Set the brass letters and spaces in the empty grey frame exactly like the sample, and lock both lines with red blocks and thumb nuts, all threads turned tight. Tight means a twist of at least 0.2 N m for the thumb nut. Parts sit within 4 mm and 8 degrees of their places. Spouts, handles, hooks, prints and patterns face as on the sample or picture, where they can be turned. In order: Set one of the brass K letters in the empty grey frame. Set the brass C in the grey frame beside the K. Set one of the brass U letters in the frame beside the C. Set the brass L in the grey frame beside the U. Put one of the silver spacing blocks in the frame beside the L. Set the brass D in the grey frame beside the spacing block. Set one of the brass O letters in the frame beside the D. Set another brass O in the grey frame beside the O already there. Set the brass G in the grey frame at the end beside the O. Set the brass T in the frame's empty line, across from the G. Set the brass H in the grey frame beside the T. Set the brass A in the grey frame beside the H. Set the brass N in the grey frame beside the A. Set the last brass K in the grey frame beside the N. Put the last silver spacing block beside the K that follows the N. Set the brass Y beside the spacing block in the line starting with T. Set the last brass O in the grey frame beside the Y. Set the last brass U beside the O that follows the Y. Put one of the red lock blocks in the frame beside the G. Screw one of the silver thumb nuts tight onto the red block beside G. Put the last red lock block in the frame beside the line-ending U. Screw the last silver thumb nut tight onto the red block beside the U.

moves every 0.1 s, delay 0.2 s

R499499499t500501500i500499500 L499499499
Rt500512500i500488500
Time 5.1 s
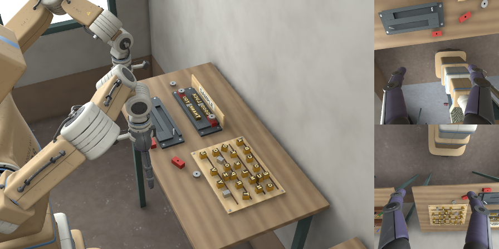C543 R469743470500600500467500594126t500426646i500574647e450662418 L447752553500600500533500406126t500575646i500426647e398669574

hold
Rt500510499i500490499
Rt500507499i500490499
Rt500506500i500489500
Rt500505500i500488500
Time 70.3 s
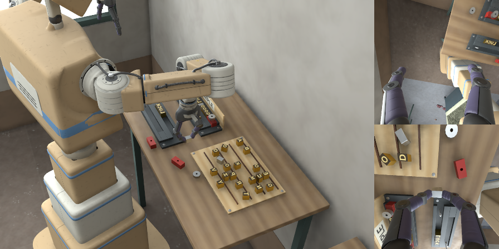C543 R497795555500600499410499457017t500484646i500517646e518700517 L420742656500600500563500423126t500575646i500426647e368659662

R474500543
R475501542
R477503539
R479506536
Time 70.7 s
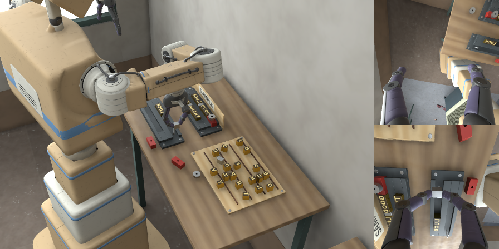C543 R486795574500600499409500458017t500484646i500517646e508702536 L420742657500600500563500423126t500575646i500426647e368659662

R483508528
R487508520501501499500
R493507510
R497506504501500500500
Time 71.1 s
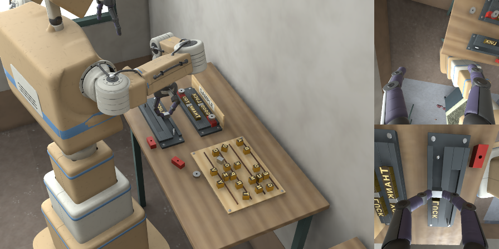C543 R477798588500600499409500458017t500484646i500517646e498705547 L420742657500600500563500423126t500575646i500426647e368659662

hold
hold
hold
hold
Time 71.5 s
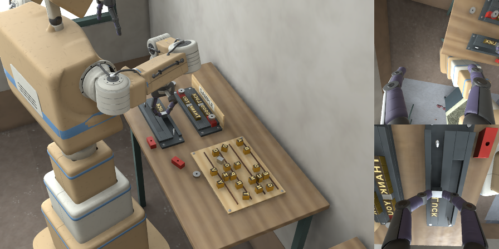C543 R476800591500600500409500458017t500484646i500517646e497707548 L420742657500600500563500423126t500575646i500426647e368659662

hold
R501499497
hold
hold
hold
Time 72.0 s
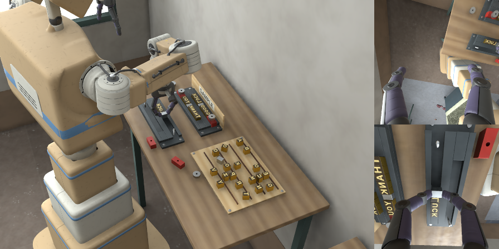C543 R476801590500600500409500458017t500484646i500517646e497707548 L420742657500600500563500423126t500575646i500426647e368659662

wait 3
R500500500500501500500
R500501502
R500501502
R499501500
R499502499
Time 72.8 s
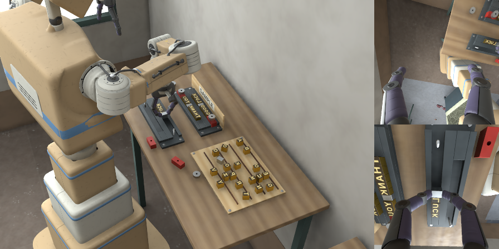C543 R476801591500600500409500459017t500484646i500517646e496707548 L420742657500600500563500423126t500575646i500426647e368659662

R499503499
hold
hold
hold
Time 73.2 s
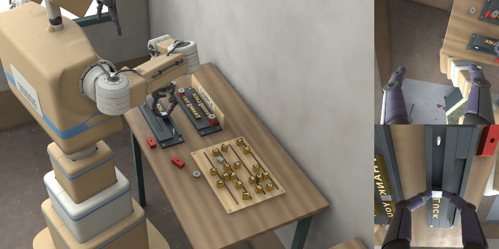C543 R476803592500600500409500459017t500484646i500517646e496708549 L420742657500600500563500423126t500575646i500426647e368659662

R499501499
R499503500
R499502500
hold
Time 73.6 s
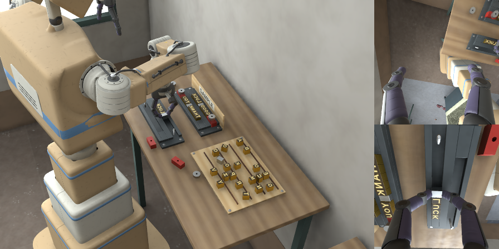C543 R476804592500600500409500459017t500484646i500517646e495709549 L420742657500600500563500423126t500575646i500426647e368659662

R499500499
Rt500513495i500482493
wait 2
Rt500506498i500490497
Rt500499500i500499500
Rt500498500i500502500
Rt500497500i500504500
hold
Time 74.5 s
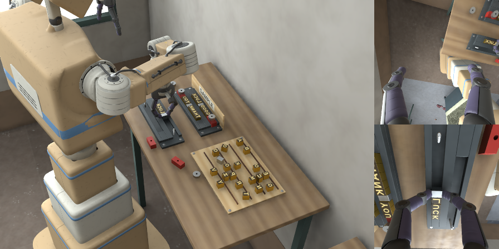C543 R476804592500600500409500459018t500482646i500517646e495709549 L420742657500600500563500423126t500575646i500426647e368659662

Rt500498500
Rt500498500
Rt500498500i500503500
Rt500498501
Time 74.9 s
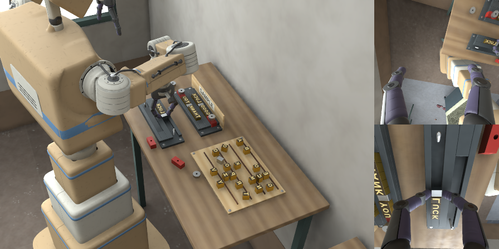C543 R476804592500600500409500459022t500481645i500519646e495709549 L420742657500600500563500423126t500575646i500426647e368659662

R500498498t500498501i500503501
R502494497
R505488495i500500501
R510483488i500499500e512486491
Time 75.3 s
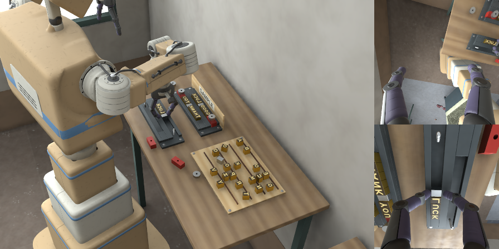C543 R476803592500600500409500459026t500479646i500522646e495708549 L420742657500600500563500423126t500575646i500426647e368659662

R518482479t500499500
R526485471
R531491465
R535495462
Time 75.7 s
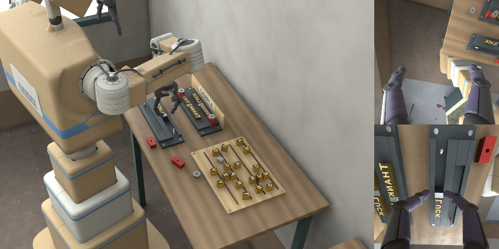C543 R482797586500600500409500459027t500478646i500522646e504703542 L420742657500600500563500423126t500575646i500426647e368659662

R535498462
R535499462
R536499462
R536499462e514493463
